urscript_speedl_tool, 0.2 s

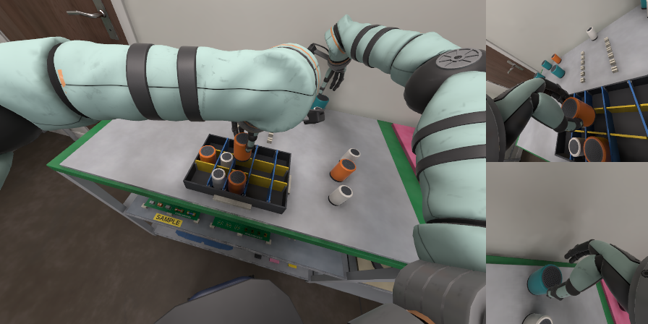R 346 299 592, 0 100 0, 81 0 59, 63, tips 13 2 105, 18 77 106, 3 77 106. L 23 265 264, 0 100 1, 36 1 -93, 37, tips 13 -14 105, 18 -63 105, 4 -63 105. Base. Head -17 38. Camera 411, 6 80 60, 100 -8 0

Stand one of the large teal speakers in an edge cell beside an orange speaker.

speedl(in_tool([0.000, 0.000, 0.000, 0.00, 0.00, 0.00]), a=5) # right
rq_move(57) # right
set_thumb([0.000, 0.000, 0.000]) # right
set_index([0.000, 0.000, 0.000]) # right
set_middle([0.000, 0.000, 0.000]) # right
speedl(in_tool([0.007, 0.014, -0.002, 0.00, 0.00, 0.00]), a=5) # left
rq_move(185) # left
set_thumb([0.000, 0.000, 0.000]) # left
set_index([0.000, 0.000, 0.000]) # left
set_middle([0.000, 0.000, 0.000]) # left
set_base([0.000, 0.000, 0.00])
set_head([0.00, 0.00])
